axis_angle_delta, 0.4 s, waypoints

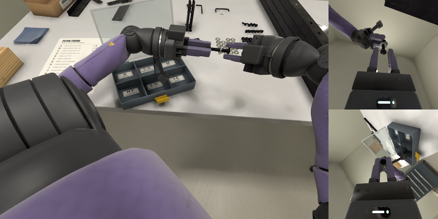R 426 193 166, 6 90 -43, -44 -36 -82, 14. L 392 240 163, 63 -77 -1, 77 63 -13, 22. Camera 109 56 404, 34 41 -85, 76 -65 0

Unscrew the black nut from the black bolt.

right position: 0.0 0.1 0.0; rotation: -0.15 0.98 0.10 0.2; gripper: 0.0
left position: 0.0 0.0 0.1; rotation: 0.64 -0.77 0.00 53.0
